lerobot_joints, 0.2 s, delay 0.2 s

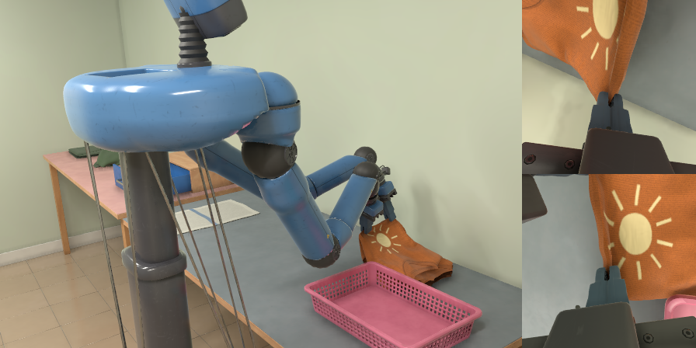R joints -23 29 90 10 -97 19, 605 49 147, 28 30 -91, 16 -95 -27, 4. L joints -10 45 63 9 -88 -161, 735 71 148, 31 -20 -93, -11 96 -25, 4. Torso joints 664. Base. Camera -496 -1107 759, 51 82 -25, 84 -54 -6
{"right_j1.pos": -23.1, "right_j2.pos": 29.0, "right_j3.pos": 90.2, "right_j4.pos": 9.7, "right_j5.pos": -96.8, "right_j6.pos": 19.3, "right_grip.pos": 4, "left_j1.pos": -9.6, "left_j2.pos": 44.6, "left_j3.pos": 63.0, "left_j4.pos": 8.5, "left_j5.pos": -87.8, "left_j6.pos": -160.7, "left_grip.pos": 5, "t1.pos": 663.6, "forward.pos": 0.0, "left.pos": 0.0, "turn_left.pos": 0.0}

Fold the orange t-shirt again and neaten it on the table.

{"right_j1.pos": -24.1, "right_j2.pos": 27.1, "right_j3.pos": 97.6, "right_j4.pos": 11.1, "right_j5.pos": -99.4, "right_j6.pos": 21.1, "right_grip.pos": 6, "left_j1.pos": -9.0, "left_j2.pos": 42.2, "left_j3.pos": 72.4, "left_j4.pos": 9.3, "left_j5.pos": -94.7, "left_j6.pos": -160.1, "left_grip.pos": 6, "t1.pos": 663.6, "forward.pos": 0.0, "left.pos": 0.1, "turn_left.pos": 0.0}
